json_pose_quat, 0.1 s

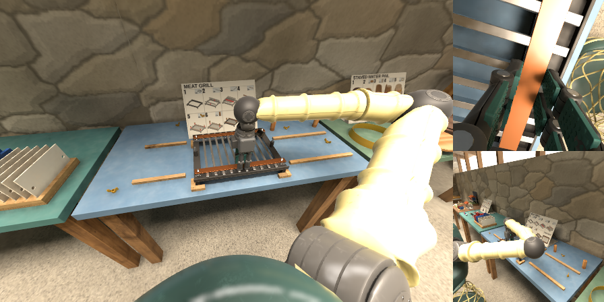R 467 -328 80, 0 0 -100, -93 35 0, 25. Base. Head -31 41. Camera 123 -45 522, 65 -39 -65, -52 -86 0
{"arm": {"position": [0.467, -0.328, 0.080], "rotation": [0.001, -0.568, 0.823, 0.001], "gripper": 0.025}, "base": [0.000, 0.000, 0.000], "head": [-0.543, 0.708]}

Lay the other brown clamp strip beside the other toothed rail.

{"arm": {"position": [0.467, -0.329, 0.079], "gripper": 0.035}}
